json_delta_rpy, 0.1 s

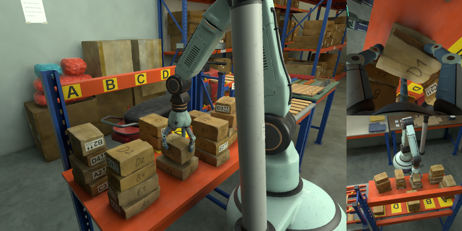R 290 55 127, 0 0 -100, 100 2 0, 95, tips 0 -57 147, 49 27 147, -47 26 147. Base. Camera -238 573 545, 68 -63 -37, -68 -73 -2

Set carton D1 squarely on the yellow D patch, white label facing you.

{"arm": {"position": {"x": 9.2, "y": -8.7, "z": 20.8}, "rotation": {"roll": 0.0, "pitch": 0.0, "yaw": -6.1}, "grip": 0.56, "middle": {"middle_x": 1.1, "middle_y": 0.1, "middle_z": -0.4}}}
